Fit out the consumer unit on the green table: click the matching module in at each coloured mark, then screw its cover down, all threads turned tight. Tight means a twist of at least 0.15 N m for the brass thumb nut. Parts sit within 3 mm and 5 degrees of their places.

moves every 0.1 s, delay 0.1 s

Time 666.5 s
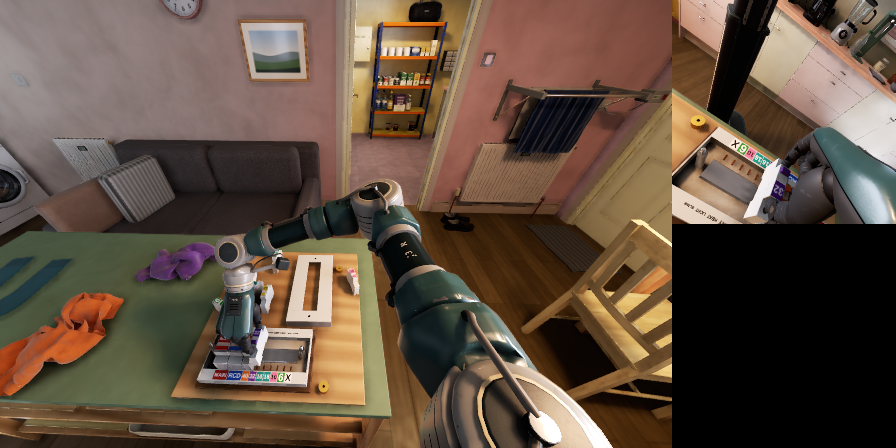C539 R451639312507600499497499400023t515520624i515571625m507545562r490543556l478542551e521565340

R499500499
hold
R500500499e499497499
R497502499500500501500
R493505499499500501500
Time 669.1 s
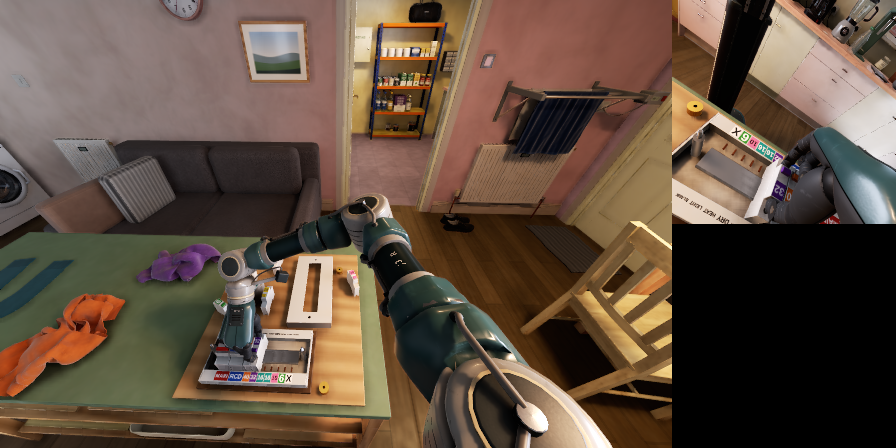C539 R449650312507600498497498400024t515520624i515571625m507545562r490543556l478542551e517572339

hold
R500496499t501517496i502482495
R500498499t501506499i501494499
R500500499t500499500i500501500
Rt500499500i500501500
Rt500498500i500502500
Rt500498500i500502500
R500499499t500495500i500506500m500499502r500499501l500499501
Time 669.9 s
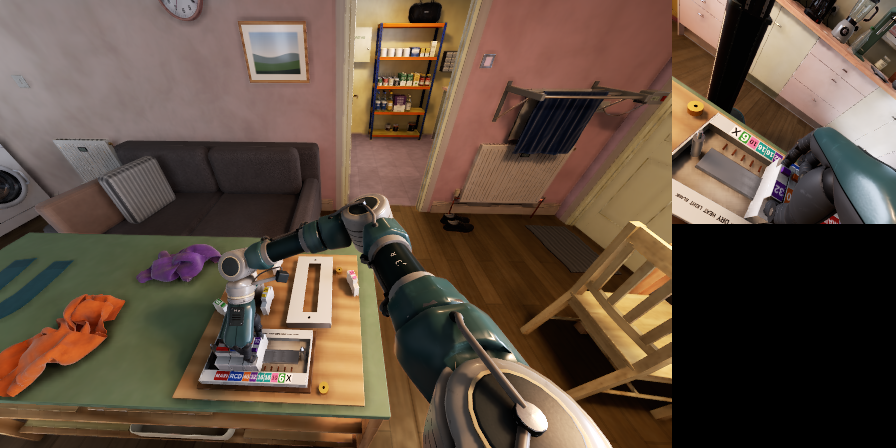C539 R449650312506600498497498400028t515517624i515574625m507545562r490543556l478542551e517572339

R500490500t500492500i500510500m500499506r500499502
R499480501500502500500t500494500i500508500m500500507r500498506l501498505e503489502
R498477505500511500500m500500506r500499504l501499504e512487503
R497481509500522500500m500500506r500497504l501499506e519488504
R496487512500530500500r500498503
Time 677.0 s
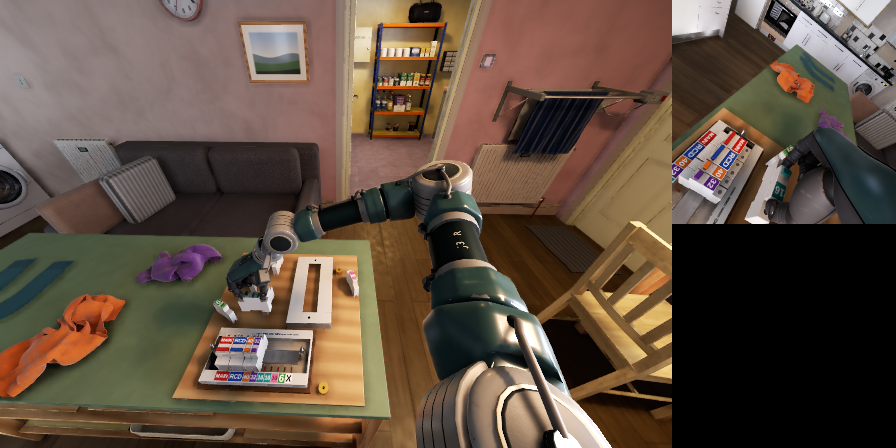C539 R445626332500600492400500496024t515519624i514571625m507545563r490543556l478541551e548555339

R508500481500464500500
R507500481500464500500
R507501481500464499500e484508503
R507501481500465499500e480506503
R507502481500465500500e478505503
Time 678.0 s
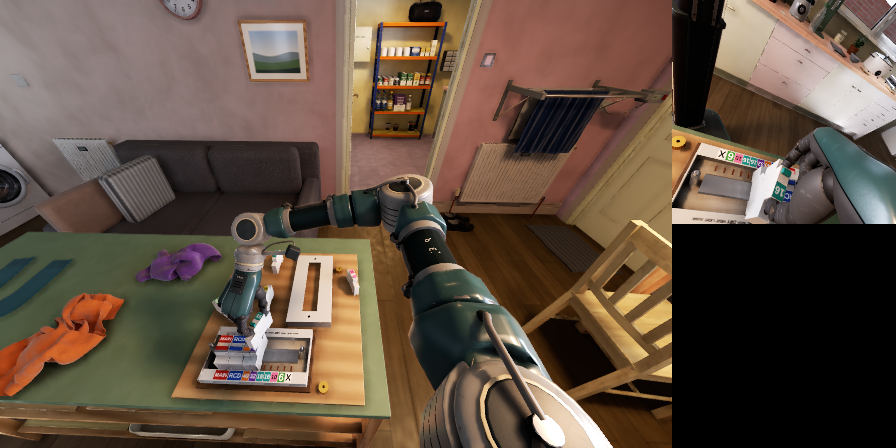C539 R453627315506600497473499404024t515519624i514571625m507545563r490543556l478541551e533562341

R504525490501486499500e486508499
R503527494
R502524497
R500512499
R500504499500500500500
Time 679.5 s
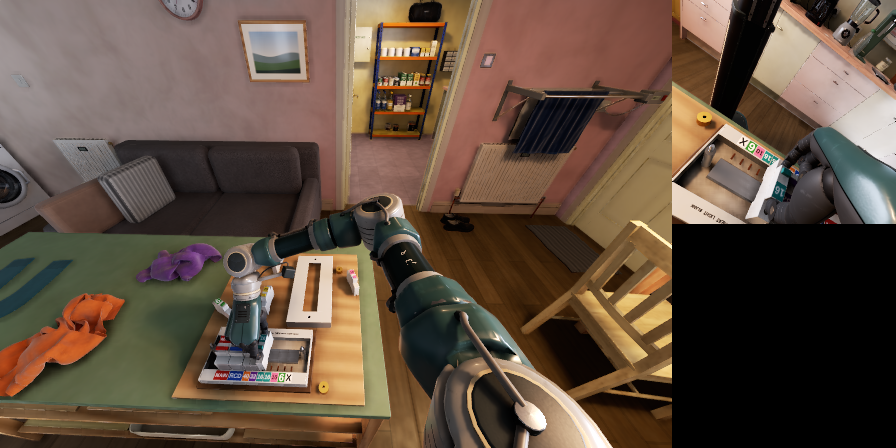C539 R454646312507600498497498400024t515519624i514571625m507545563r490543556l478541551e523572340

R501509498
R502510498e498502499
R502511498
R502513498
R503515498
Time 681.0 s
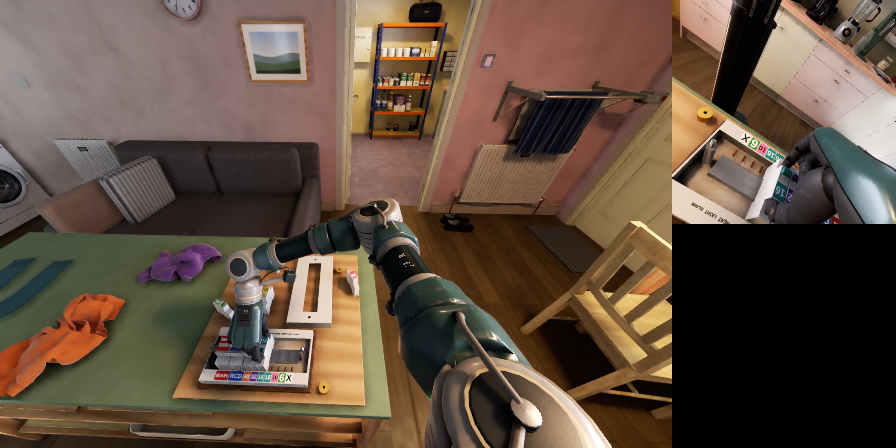C539 R454650312507600498497498400024t514519624i514571625m507545563r490543556l478541551e523574339

Rt502522495i504476493
R500496499t502517497i503482496
R500498499t501506499i501494499
R500499499t500499500i500501500
R500500499i500501500
Rt500498500i500501500
Rt500498500i500502500
R500498499t500495500i500506500m500499502r500499501l500499501
R500489500t501492500i501510500m500499505r500499502l501498503
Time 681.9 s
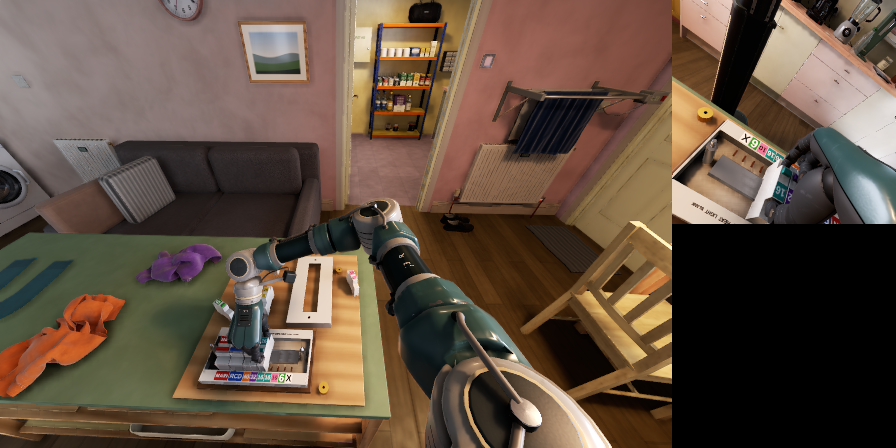C539 R453650312507600498497498400028t514516624i514574625m507545563r490543556l478541551e523574339

R499479502500502500500t501494500m500498507r500498506l500498505e504489502
R499475510500512500500m500499507r500499504e512486503
R498477518500523500500m499500506r500497504l500500502e521487503
R498483524500530500500r500498503l500501503e525491502
R497488528500533500500r500499503
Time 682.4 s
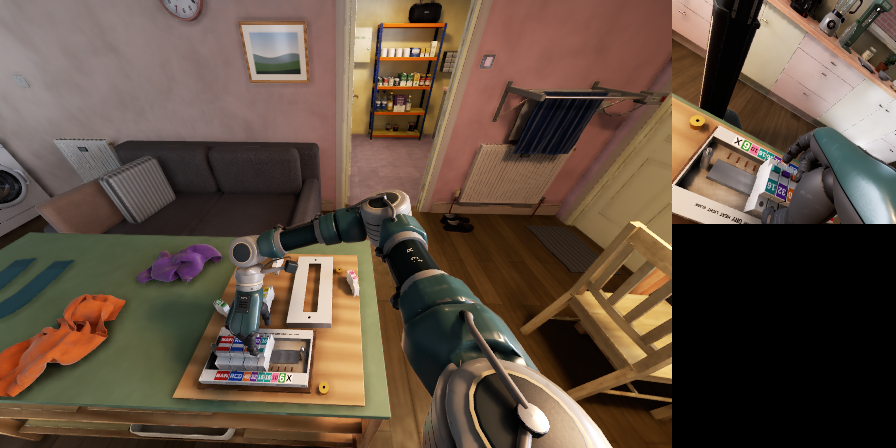C539 R453640317507600497476498403039t515509624i515583625m506543573r490539562l478539556e530568340

R497494530500535500500m500500501l501500502
R497497530500536500500t500501500r500501501l501500501
R497500529500535500500r500501501e523497498
R497500529501535500500r500501501l500500501e520495498
R496500530501535500500r500501501e517494498
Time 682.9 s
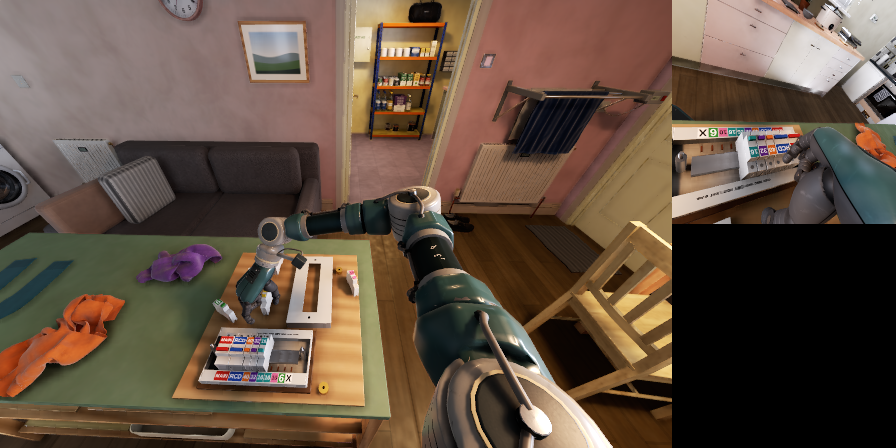C539 R451638331505600493429498430039t515510624i515583625m506543574r490540565l479540558e540567340

R496499530501535500500r500500501l500499501e515493498
R497499530501535500500e510491499
R497499530501535500500e509487499
R497498530500535501500e504485500
R497498529500535501500e501485500
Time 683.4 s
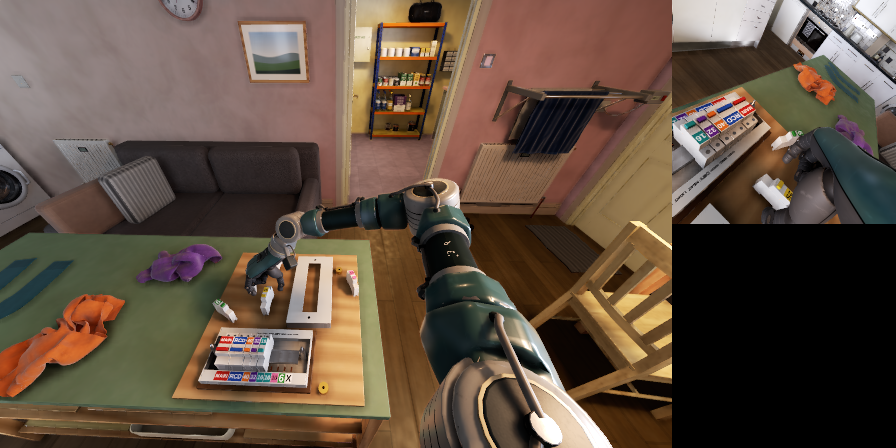C539 R449638347501600491401500485039t515510624i515583625m506543574r490540566l479539560e547562339

R496498529501535500500e494483501
R496499528501535500500e489485502
R496499529500535500500e487489502
R497500529500535500500e486495502
R497500529500536500500
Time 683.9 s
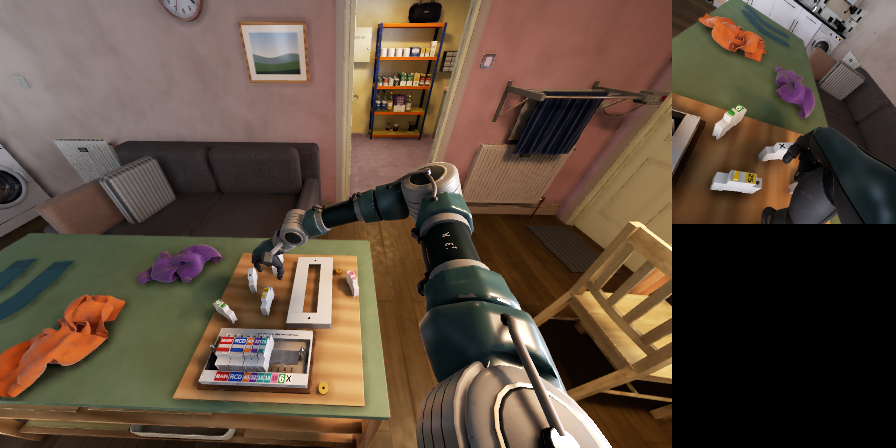C539 R447639363496600492410500544039t515510624i515583625m506543574r490540566l479539560e544555340

R496499529501536500500
R496499529501536499500
R496500530500536499500e474505502
R496502529500536500500e469506502
R496503529501535500500e467507500
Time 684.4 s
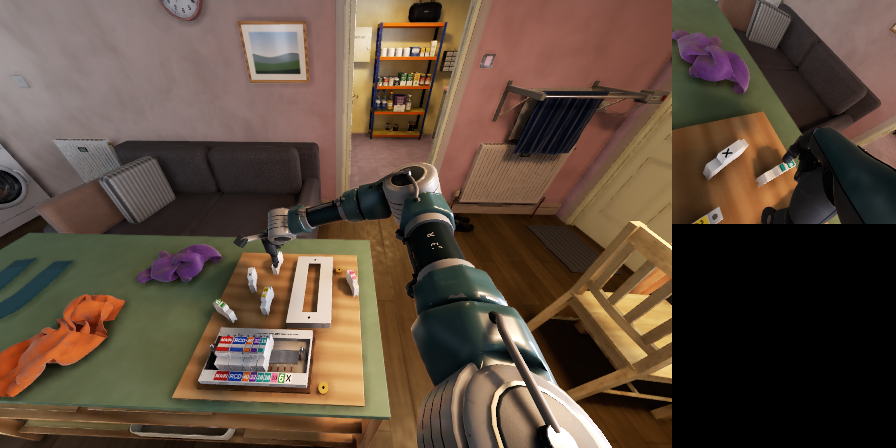C539 R446639379494600495453502588039t515510624i515583625m506543574r490540566l479539560e535557341

R496508526501535500500e462510499
R497512524500533500500
R498515517500522500500
R499517509
R500511503501502500500
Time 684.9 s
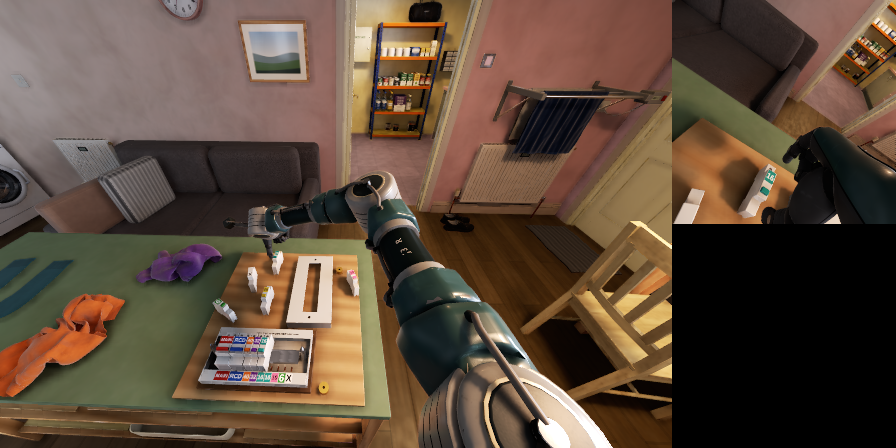C539 R444644393492600498507502600039t515510624i515583625m506543574r490540566l479539560e519561340

hold
hold
hold
hold
R500508498t500503500i500497500
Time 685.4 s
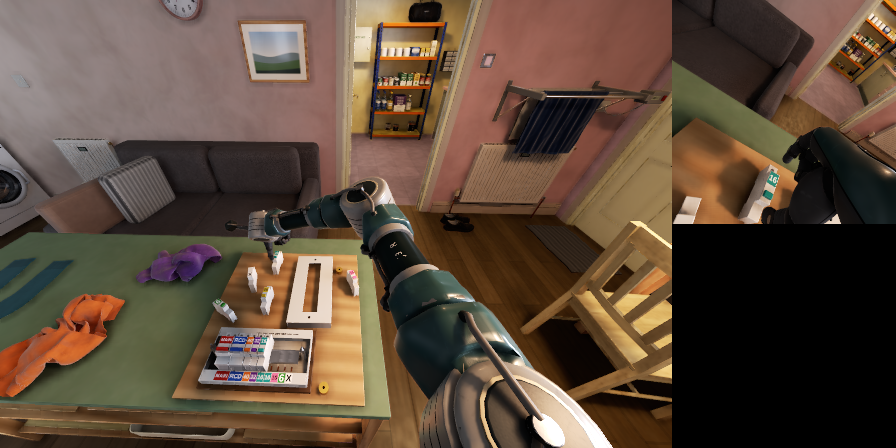C539 R444647394492600499509502600039t515510624i515583625m506543574r490540566l479539560e517564340

R500516498t500505500i500495500
R499520498i500495500
R499515499500500500500t500504500i500495500
R500509498t500504500i500495500
R501503499t500504500i500495500
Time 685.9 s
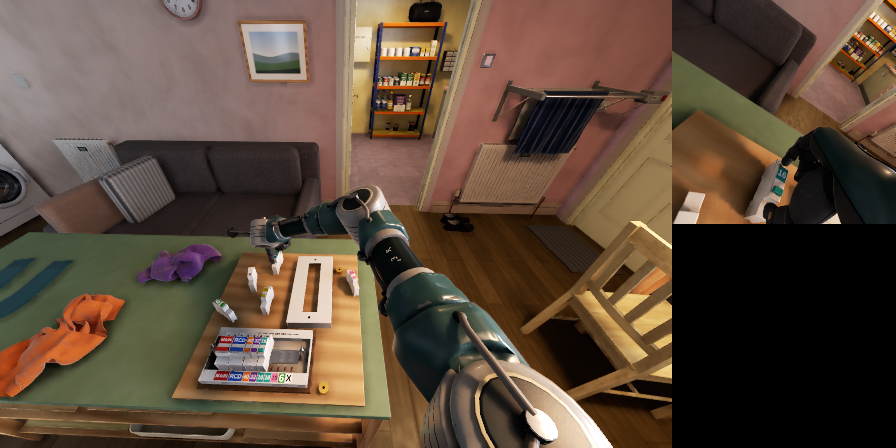C539 R444654394492600499509502600031t515515624i515578625m506543574r490540566l479539560e515568339

Rt500504500i500495500
R500500498t500504500i500495500
Rt500499500i500499500
Rt501508499i501492498m500500499r500500499l500500499
Rt501517497i502484496m500500497r500500497l501500497
Rt502523495i503478494
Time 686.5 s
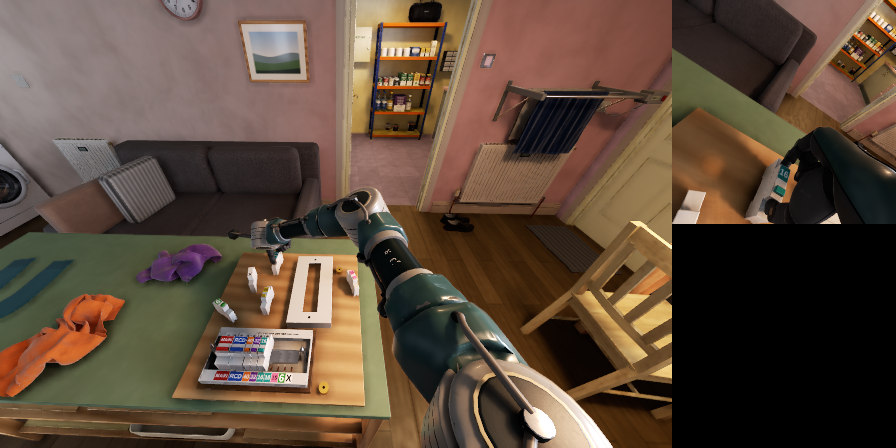C539 R444655394492600499509502600024t515519624i516572625m506543573r490540565l479539559e515569339

R500493499m500500497r500500497l501501497
R500482499t502523494i502478494m500500497r500500497l501500497e502488501
R500469499m500500497r500500497l500500498
R500458498m500500497r500500497l500500498
R501453494
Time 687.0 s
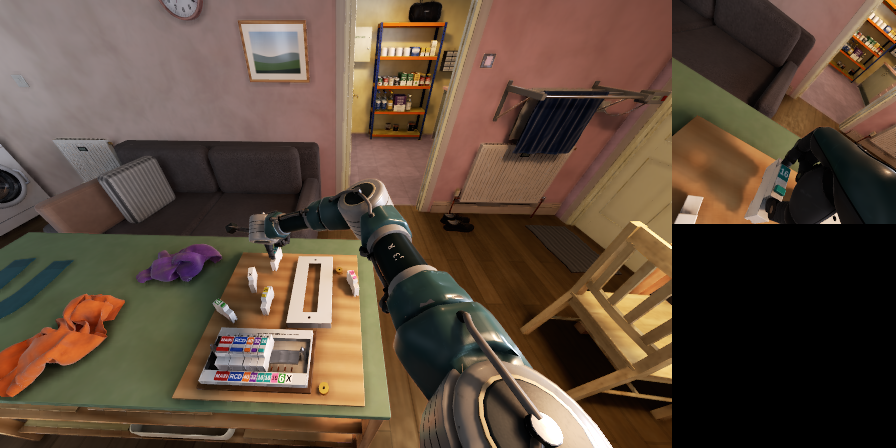C539 R444647394492600499509502600022t515520624i515572625m506543568r491540561l479539555e516564339

R502450487m500500497r500501497l500501498
R504458474e517475501
R507471460i503477494m500500497l500501498e518480501
R509485449499499500500m500501498r499501499e520485500
R510494445e517492500
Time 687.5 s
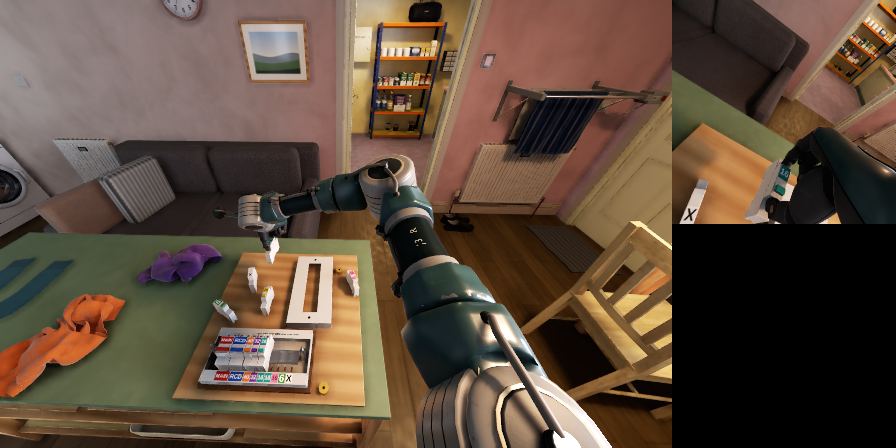C539 R446628382492600499509501600022t515521624i515572625m506544564r491541557l479541552e525553340

R511499444e514497500
R510500444500499499500t501522495m500501499r500501499l500501499e510498500
R510501443e506498500
R510501443499499500500e501497499
R510500444499499500500
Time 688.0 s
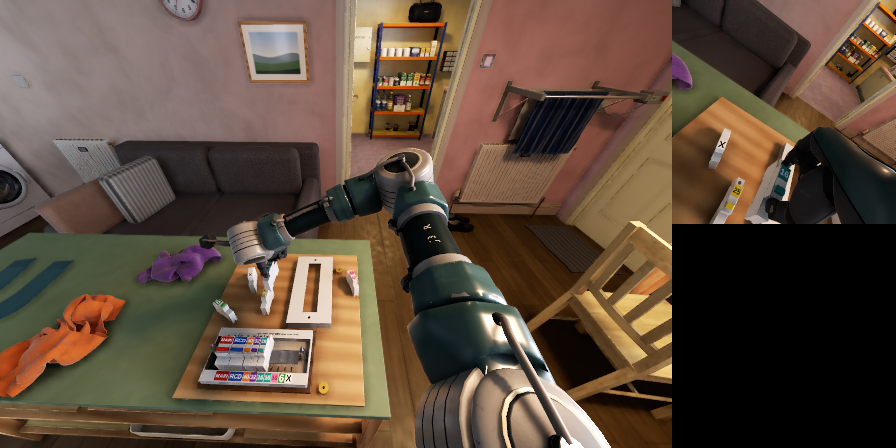C539 R452627354493600499507501600023t515520624i514571625m506545563r490542556l478542551e531550340

R510500444
R510500443
R510501443499499500500e484501499
R509505445e481502500
R509512448500499499500e475509500
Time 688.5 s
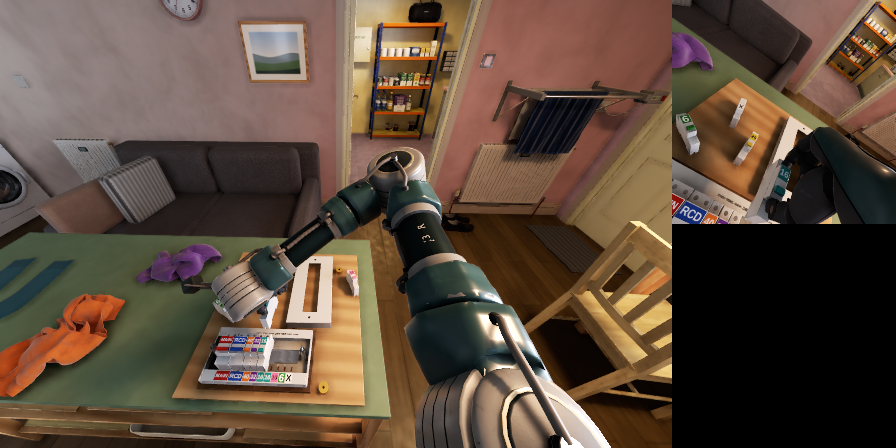C539 R457627327492600499505502600024t515520624i514571625m506545563r490542556l478542551e528550340

R508521458500499499500e475517499
R505529473e481522499
R503531487e490521500
R502526495e494516500
R501517498
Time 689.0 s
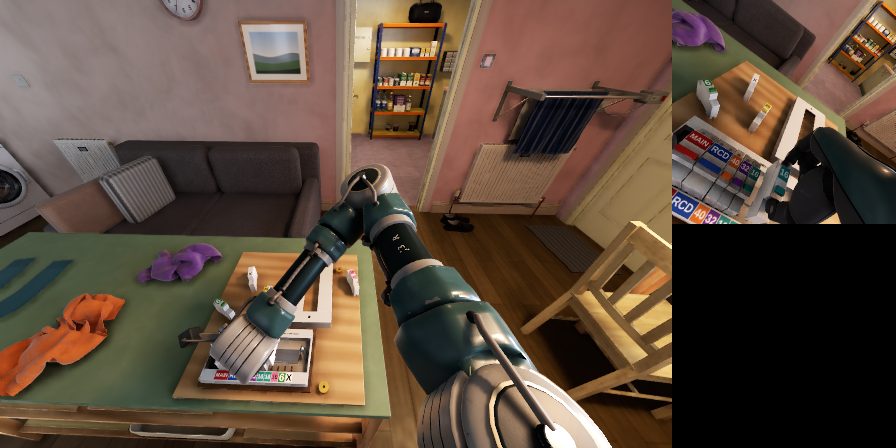C539 R461639312493600499504502600024t515520624i514571625m506545562r490542556l478542551e516559340

R500508499
hold
hold
hold
R496502500500498500500
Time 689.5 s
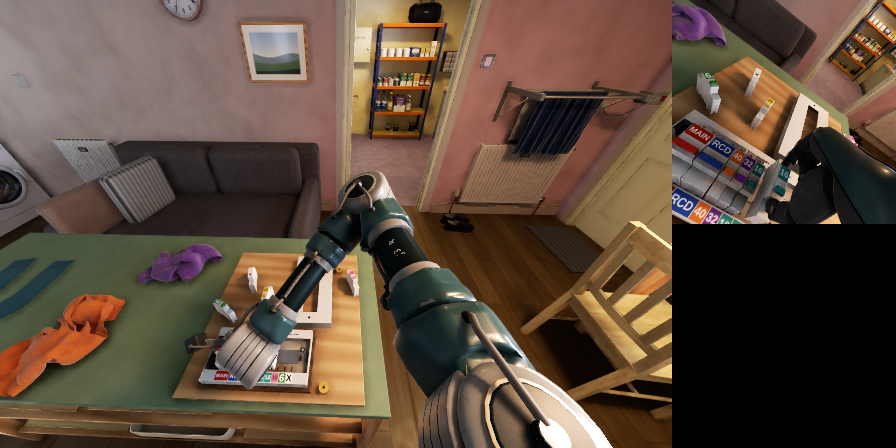C539 R461642312493600499504502600024t515520624i514571625m506545562r490542556l478542551e516560340

R493505500501496501500
R494508500
R497510499
R499511499
R500511499t500523494r500501500
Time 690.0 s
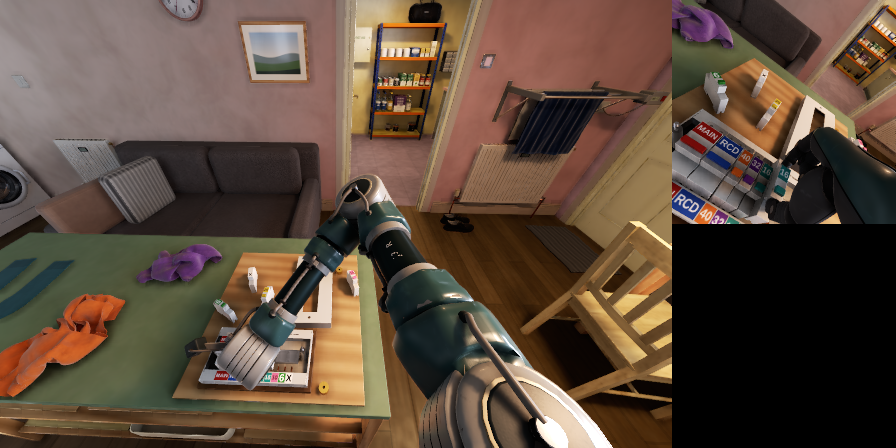C539 R458646313492600499501501600024t515520624i514571625m506545562r490542556l478542551e515562340

R500510499
R500509499
R500509498
R501511497e502513499
R502514496t503520495i504476493e503516499
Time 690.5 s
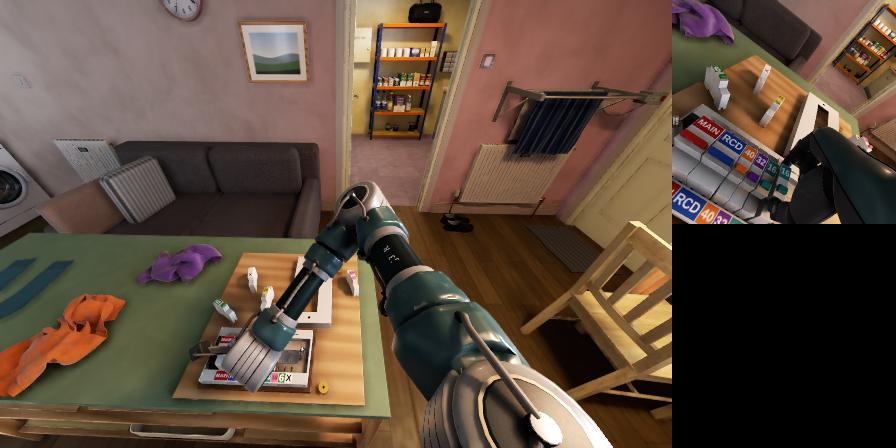C539 R458650313492600499501501600022t513522623i514573626m506545562r490543556l478542551e514565340

R503516496e504517499
R502518496e501517498
R502520496e498515498
R503520496
R502519497
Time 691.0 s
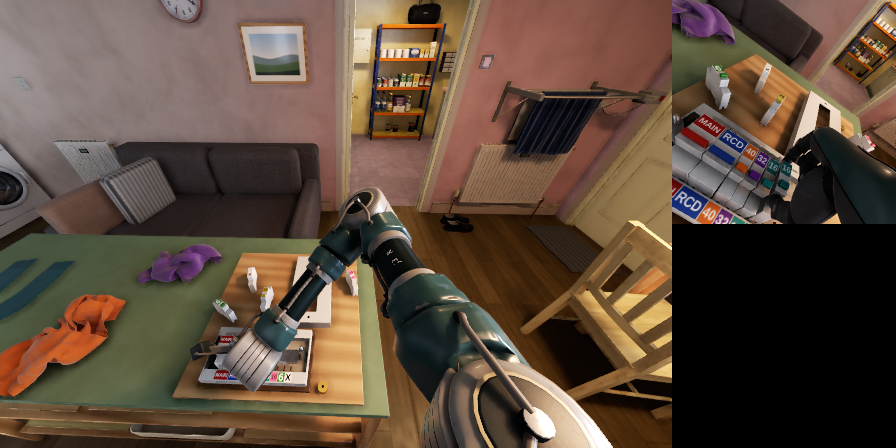C539 R457650314490600499501502600021t513525622i515577626m506545562r490543556l478542551e516569341

R502514497
R501507498
R500502498
R500497497
R500497496
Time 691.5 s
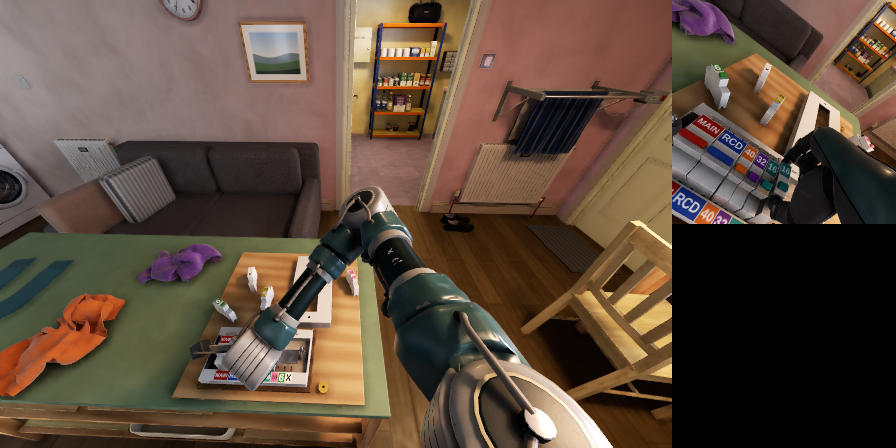C539 R458650313492600498501502600022t514523623i515574625m506545562r490543556l478542551e517568340

Rt503521496i503476494
hold
R500499498
hold
R500498499
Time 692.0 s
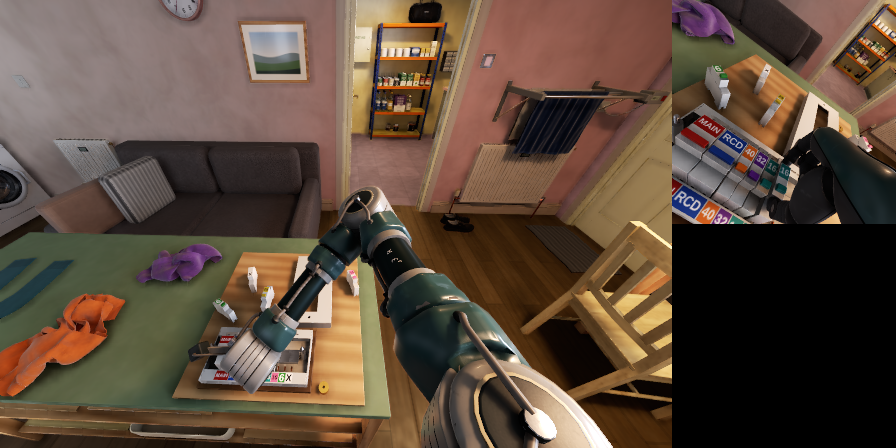C539 R458649313492600499501501600023t514522624i515573625m506545562r490543556l478542551e516568339

R500497499
Rt502523494
hold
hold
R500502497502502502500
R499505496503505504500
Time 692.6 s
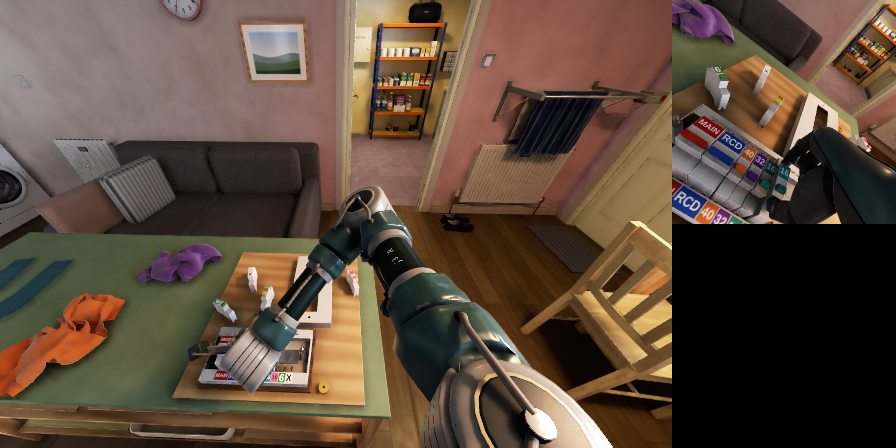C539 R458648313492600499501501600023t514522624i515573625m506545562r490543556l478542551e517568340

R500509496e495508498
R500510498e496505498
R501510498
R501513498t503521494i503478494
R501517498t503521495i503476494
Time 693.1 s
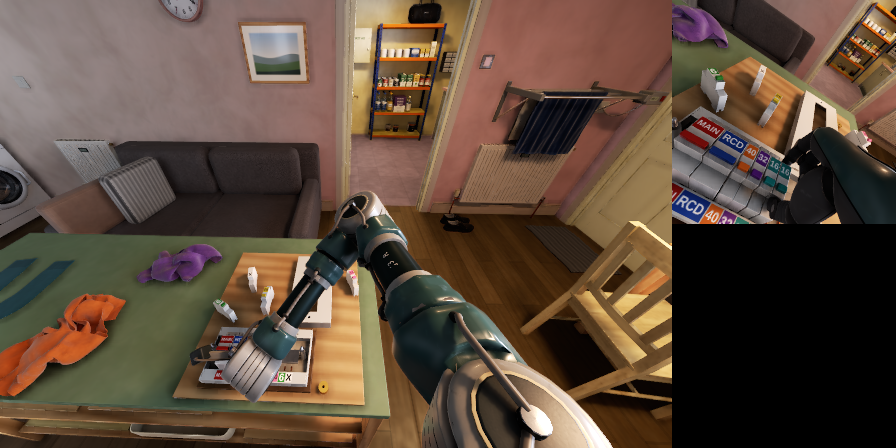C539 R458651313488599503505498600022t514522624i515573625m506545562r490543556l478542551e514571340

R501519498
hold
R501518499
R501512499
R500505499
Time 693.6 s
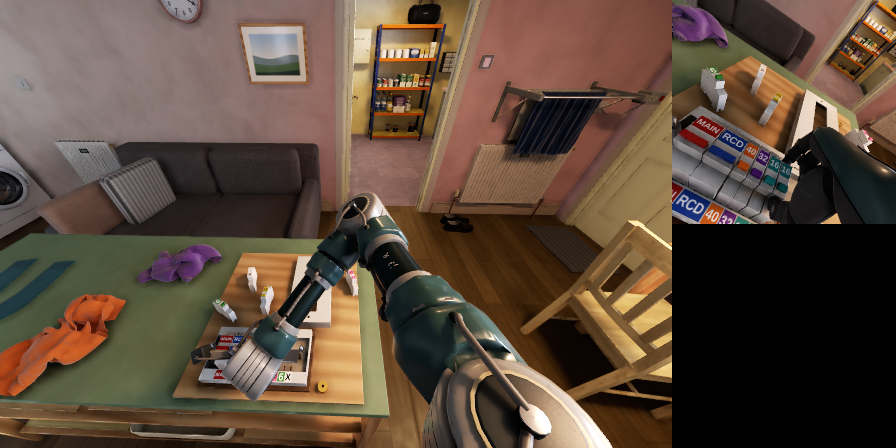C538 R457651313487599502506499600022t514522623i516574625m506545562r490543556l478542551e514571340

R500499499
R500495499
R500495498e499495500
hold
R499496498
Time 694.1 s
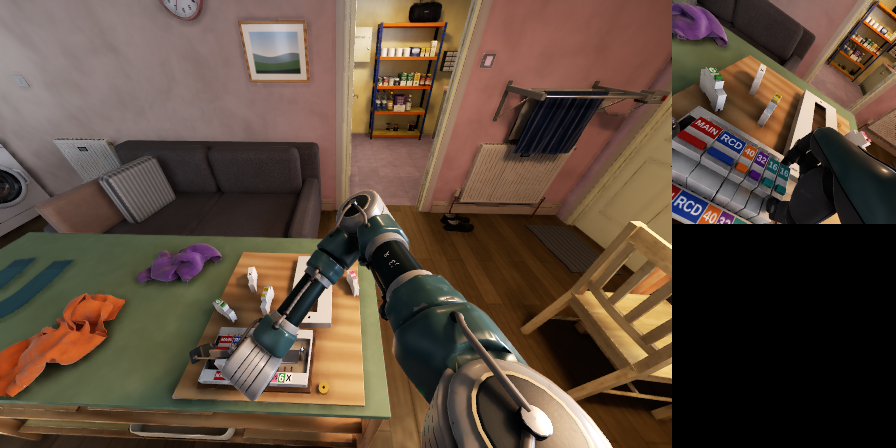C539 R458650312489599502505499600023t514521624i516572626m506545562r490543556l478542551e515570339

hold
R499497498t502517496i502482495
R499498498t500506499i500494499
R499500498t500499500i500501500
Rt500499500i500501500
R500500499t501498500i501501500
Rt501498500i501501500
R501499499t500495500i500505500m500499502r500499501l500499501
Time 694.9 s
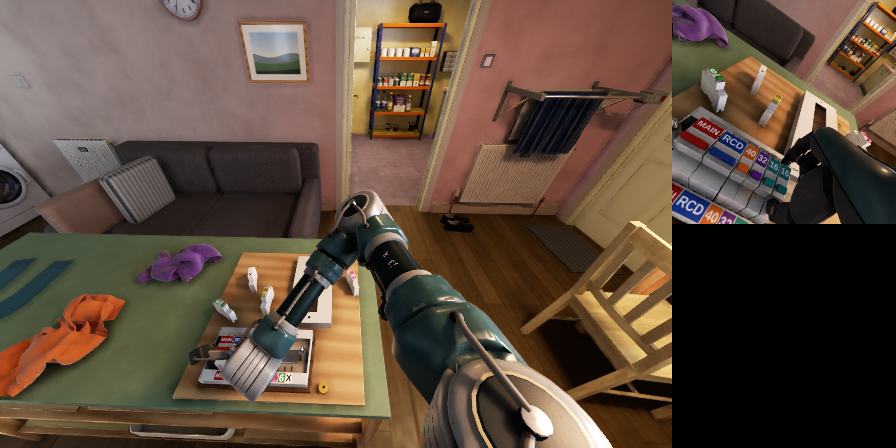C539 R458650312489599502505499600027t514519624i516575626m506545562r490543556l478542551e515570339

R501490499t500491500i499509500m500499505r500497503
R503480501m500500506r500498506l500499504
R511474510500499499500t501495500m500500506r500499504l501499503
R520474519500497498500i500501499m500500506r500500503l501499506e538472507
R529481529500495497500m500499505r500500502e553473505
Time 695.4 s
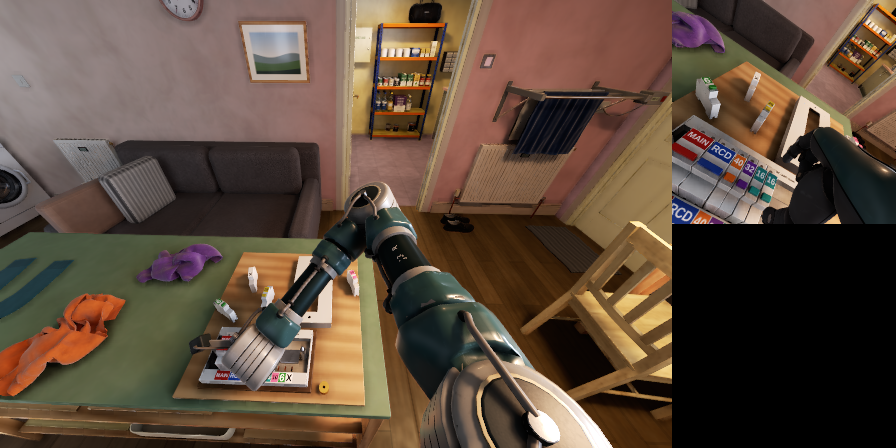C539 R461642315489599502504499600039t515510624i515584626m506544570r490540561l478540554e519566340

R535489535500493497500r500500502l500499504e563478499
R537496538499493496500r500500502l500500502e569488494
R537498538499493496500m500500501r500500502e574499488
R537499538500493497500r500500502
R538500538501493497500r500500502
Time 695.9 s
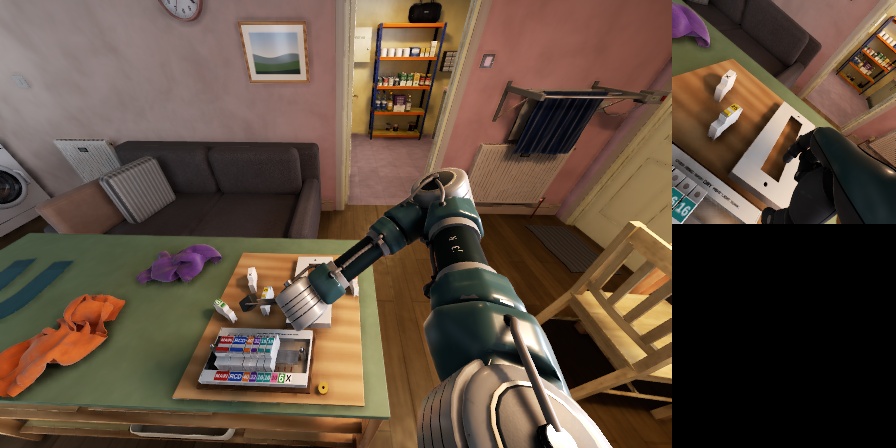C539 R478639334495600499492500600040t515509624i515584625m506543574r490540565l479539559e550558338

R538500538501493497500e560505474
R538500538500494496500
R538500538500494496500
R537499538501493497500
R536501536501493497500
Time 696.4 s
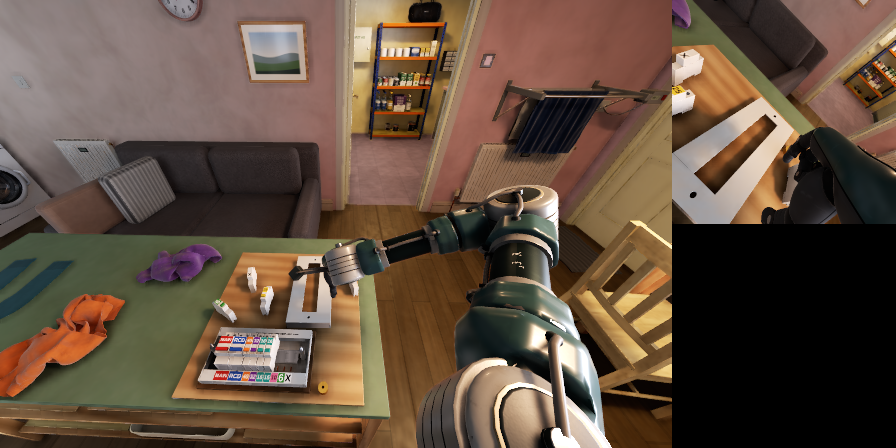C539 R499638356501600499479501598040t515509624i515584625m506544574r490540566l479539559e582560323

R535503534501494497500
R530508529500495497500
R523514523500495498500
R514517514
R507517506501499499500
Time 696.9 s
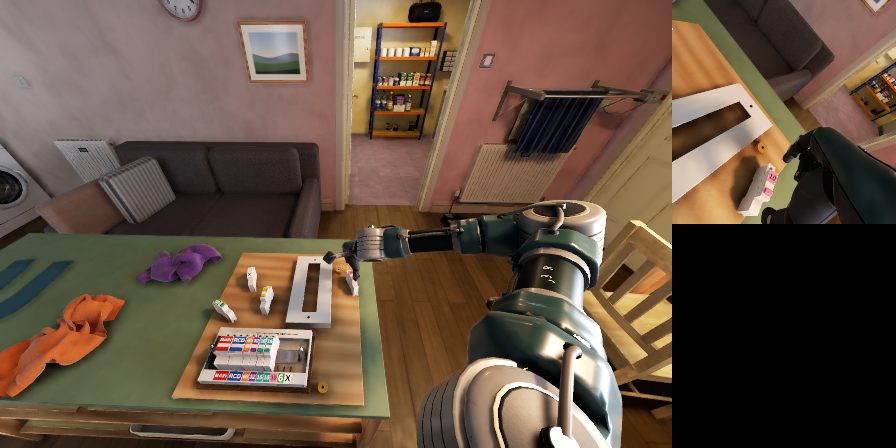C539 R512643369504600499471502596040t515509624i515584625m506544574r490540566l479539559e588561317

R502510501
R501504499
hold
R500499498
hold
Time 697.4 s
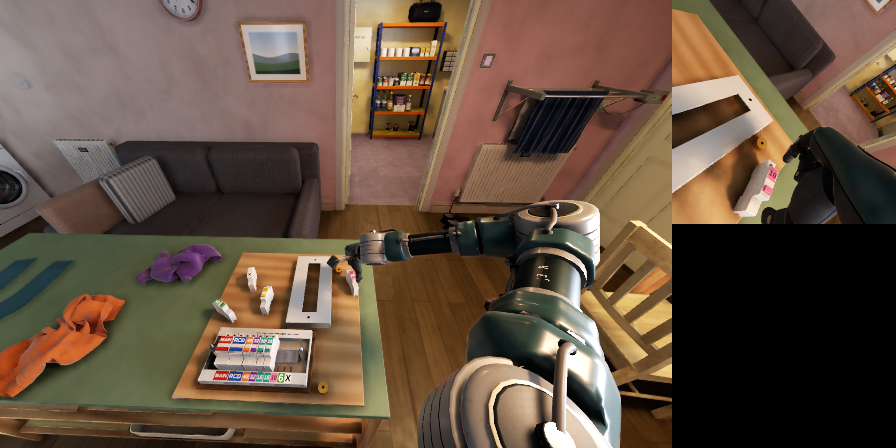C539 R513647370505600500471501596040t515509624i515584625m506544574r490540566l479539559e588561317

hold
hold
R499498499
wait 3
R499508499500500501500t500505500i500494500
R498515500
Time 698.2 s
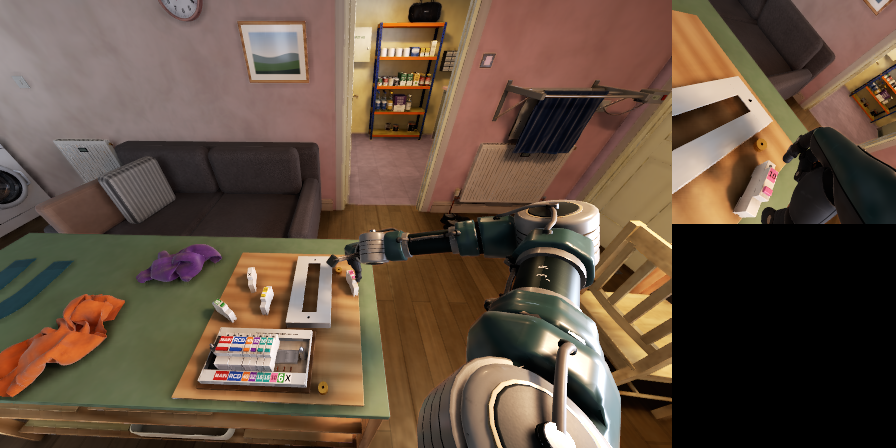C539 R513646371505600500471501596040t515509624i515584625m506544574r490540566l479539559e588561318

R498518500i500494500
R499515500t500503500i500495500
R500510499t500503500i500495500
Rt500504500i500496500
Rt500504500i500496500
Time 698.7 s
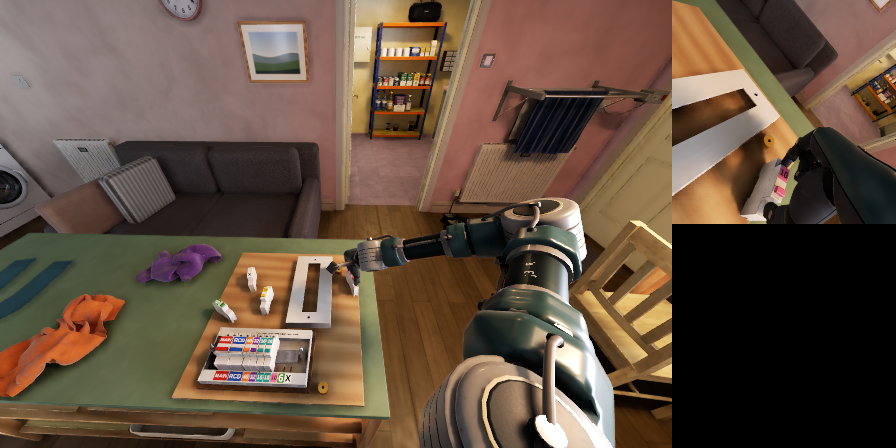C539 R513654371504600500471501596029t515515624i515575625m506544574r490540566l479539559e585562320

Rt500504500i500496500
R500500499t500504500i500501500
Rt500507499i500493499m500500499r500500499
R500498499t501516497i502485497m500500497r500500497l500500498
R500488498t502522495i503477494l501500497
R500475498m500500497r500500497
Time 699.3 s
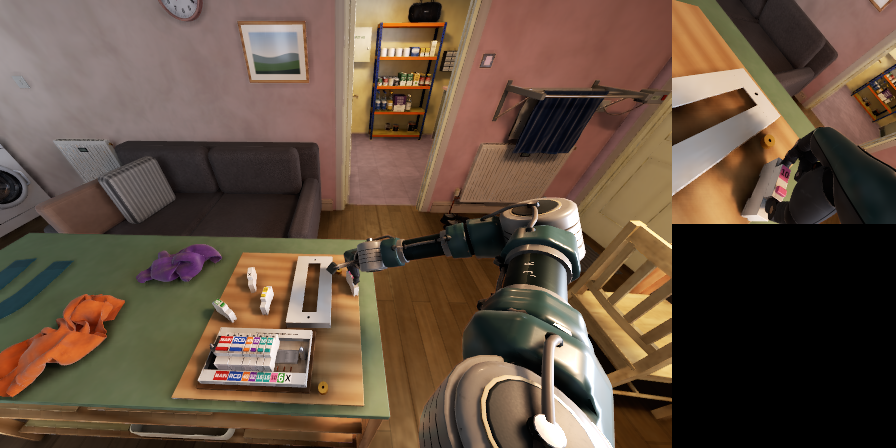C539 R513654371504600500471501596023t515520624i516572625m506544572r490540564l479539558e584562320

R499461498t501523494i502477493m500500497r500500497l501501498
R498453497t502523494m500500497r500500497l500500498
R493450491500501500500m500500497r500500497l500500498
R486453483500503500500
R475466471500505500500m500500497r500501497l500501498
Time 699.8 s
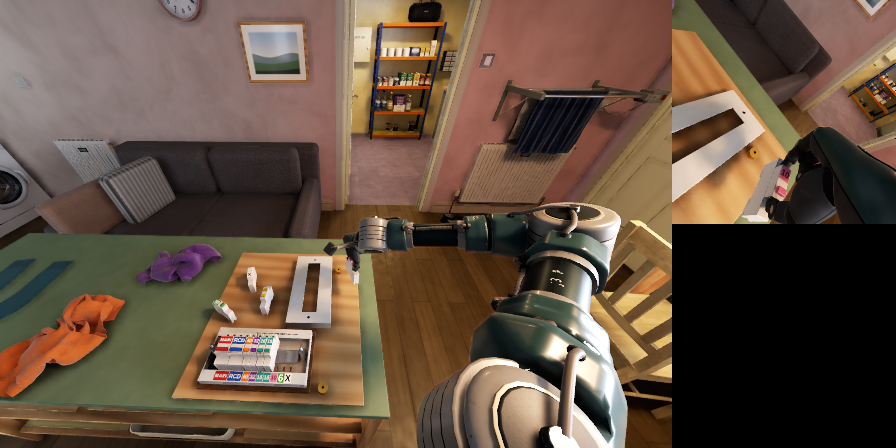C539 R511633369504600500472501596022t515520624i514572625m506544568r491540560l479540555e590561315

R466480462500506500500
R462492456500507500500i504477494m500500497l500501498
R462497455500507500500r499501498l500501498
R462499454499507500500e458495529
R462500454499507500500t501522494m500501499r499501499e451493531
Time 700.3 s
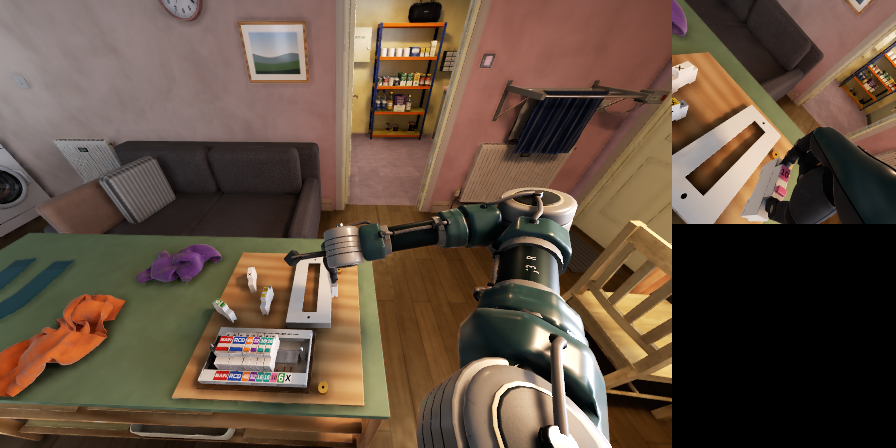C539 R495626350504600500483501598022t515521624i516572625m506544564r490541557l478541552e581559324

R462499455500507500500
R462500454500507499500m500501499r500502499
R463500454500507499500
R463501454500507500500e429505517
R464507456499507500500e428509509
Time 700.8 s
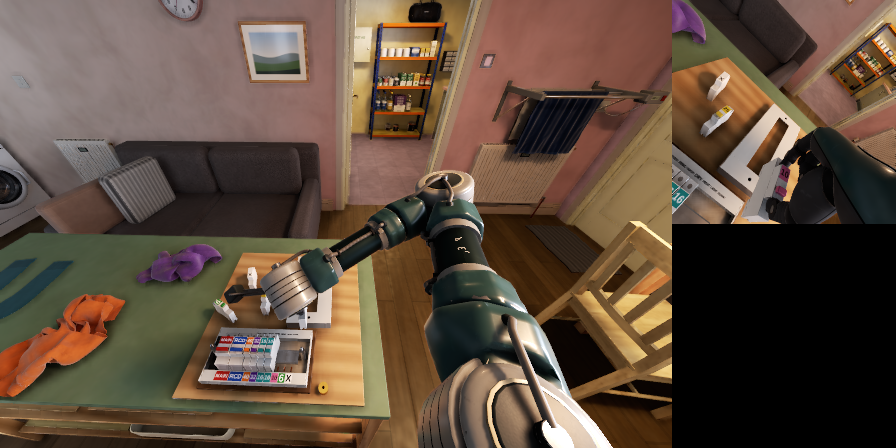C539 R476626327505600499495501600023t515520624i516572625m506545563r490543556l478542551e550559338

R467514459499507500500e430507503
R477524470e448506499
R487530483500502500500e466510496
R496529493500501500500
R500523497
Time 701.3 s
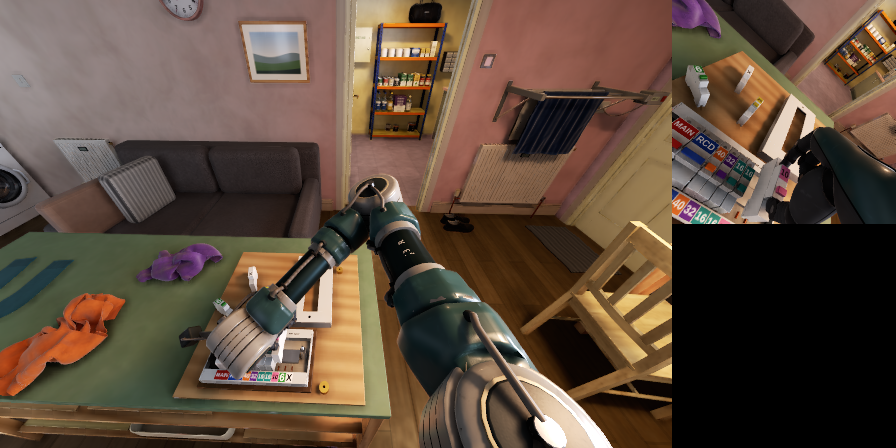C539 R465636313505600499503501600023t515520624i516572625m506545563r490543556l478542551e521562341

R501513498500500500500
R500505498t503523494
hold
hold
hold
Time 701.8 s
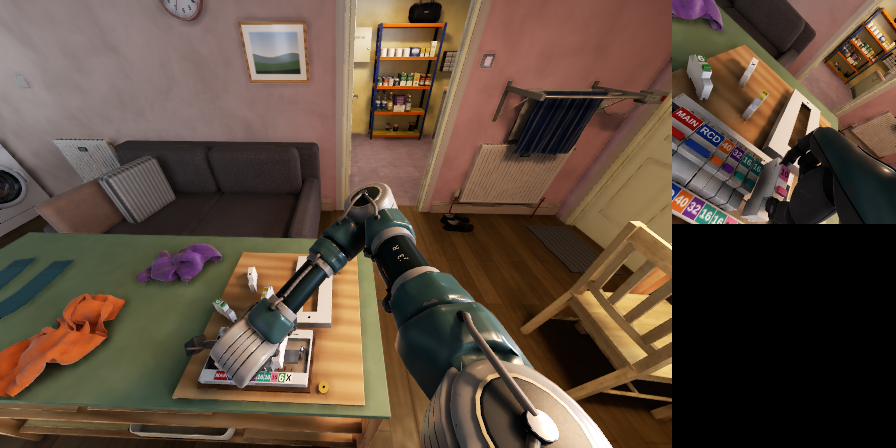C539 R465641312505600498503502600023t515520624i516572625m506545563r490543556l478542551e519567340

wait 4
R497503499501500500500
R493507499502501500500
R494510499
R497510499
R500511499
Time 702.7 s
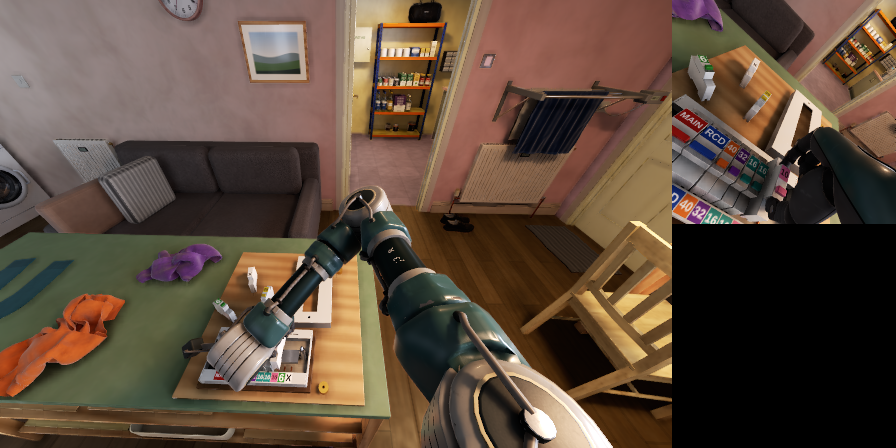C539 R463644312505600500504500600023t515520624i516572625m506545563r490543556l478542551e516568339

R500511499
R499510499
R499509498
R500509498e498503499
R502510498e499503499
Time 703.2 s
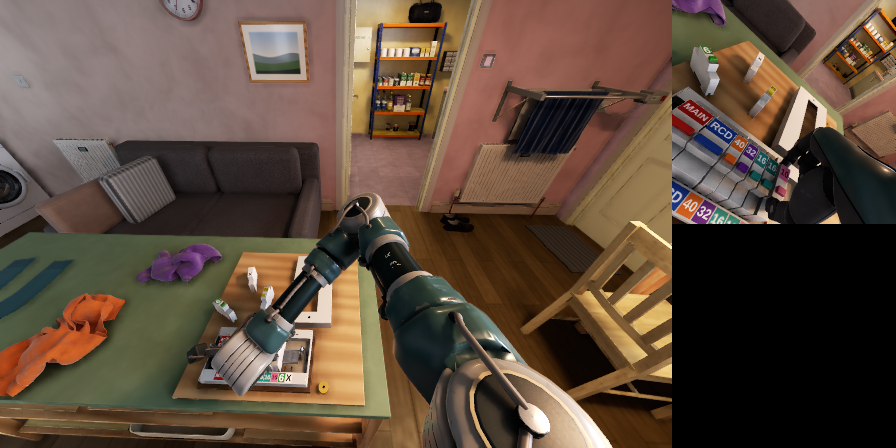C539 R463649312505600500504500600023t515520624i516572625m506545563r490543556l478542551e515572339

R503511498e500504499
R503514498
R503516498
R504517497
hold
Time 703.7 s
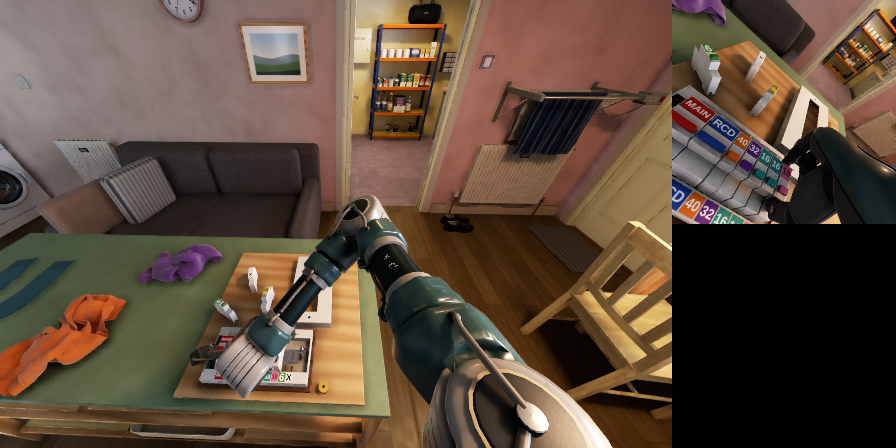C539 R462651313504600501504499600023t515521623i516572625m506545563r490543556l478542551e515573340

R504516497
R503510498
R502504499
R501499499
R501495499
